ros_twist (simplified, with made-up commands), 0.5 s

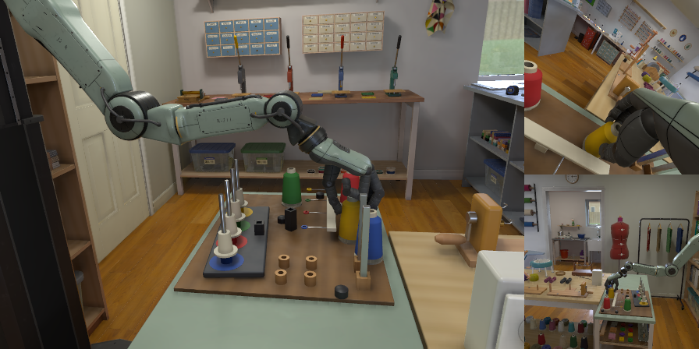R 794 84 948, 9 1 -100, 99 8 9, 37, tips 19 27 149, 31 84 150, 8 83 150, -13 49 72. Camera 846 -699 1282, -30 90 -31, 95 30 -4

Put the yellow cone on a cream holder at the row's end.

twist: {linear: {x: -0.009, y: 0.002, z: 0.145}, angular: {x: 0.00, y: 0.00, z: 0.00}}
gripper: {position: 0.022}
thumb: {thumb_x: 0.000, thumb_y: 0.000, thumb_z: 0.000}
index: {index_x: 0.000, index_y: 0.000, index_z: 0.000}
middle: {middle_x: 0.000, middle_y: 0.000, middle_z: 0.000}
ring: {ring_x: 0.000, ring_y: 0.002, ring_z: -0.006}
